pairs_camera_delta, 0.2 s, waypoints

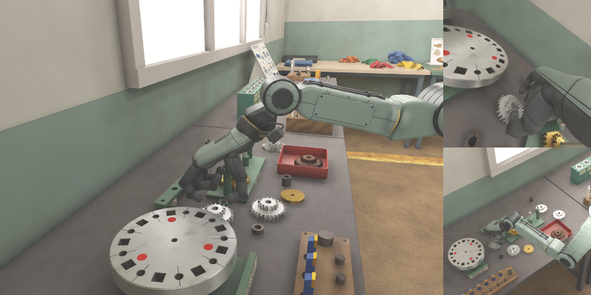R -15 118 672, -2 96 29, -100 -4 6, 31, tips 21 22 130, 22 91 131, 8 52 89, -13 48 80. Base. Camera 395, -1 -93 -37

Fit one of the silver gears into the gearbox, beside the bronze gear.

position x=+0 y=+24 z=+10 rotation rx=-0.1 ry=-1.9 rz=-0.3 grip=+1 thumb thumb_x=+0 thumb_y=+0 thumb_z=+0 index index_x=+0 index_y=+1 index_z=+0 middle middle_x=+0 middle_y=+1 middle_z=+0 ring ring_x=+0 ring_y=+0 ring_z=+0 | base forward=+0 left=+0 turn_left=+0.0
